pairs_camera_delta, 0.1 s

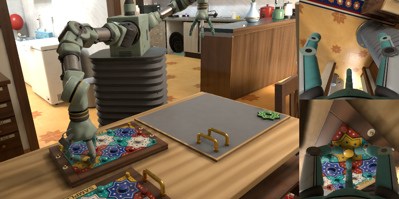R -209 199 878, 5 94 34, -65 -23 73, 32, tips 0 -24 132, 20 12 132, -21 11 133. L 329 -412 1679, 5 94 34, -16 35 -92, 142, tips 0 82 147, 71 -41 147, -71 -41 147. Base. Camera 507, -6 -94 -34

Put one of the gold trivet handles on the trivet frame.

R: position x=+16 y=-36 z=-9 rotation rx=-0.1 ry=-3.4 rz=-1.1 grip=-1 thumb thumb_x=+0 thumb_y=+1 thumb_z=+0 index index_x=-1 index_y=+0 index_z=+0 middle middle_x=+0 middle_y=+0 middle_z=+0 | L: position x=+0 y=+0 z=+0 rotation rx=-0.1 ry=+0.0 rz=+0.0 | base forward=+0 left=+0 turn_left=+0.0
